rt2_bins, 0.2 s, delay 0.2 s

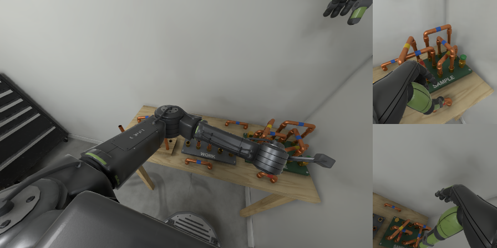R 551 -183 522, -1 0 -100, 100 -4 0, 96, tips 15 -12 123, 21 106 124, 4 106 125, -13 107 122, -28 104 102. L 403 -241 111, -3 -50 -87, -100 6 0, 17, tips 15 -24 124, 16 -69 125, 6 -44 74, -10 -40 67, -21 -40 59. Base. Camera 99 23 559, 64 22 -74, 32 -95 0

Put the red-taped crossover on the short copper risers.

0 128 128 128 128 128 128 0 128 128 128 128 128 128 128 128 128 128 128 128 128 128 128 128 127 111 128 128 128 210 128 128 128 128 128 128 128 128 128 128 128 128 128 128 128 128 128 128
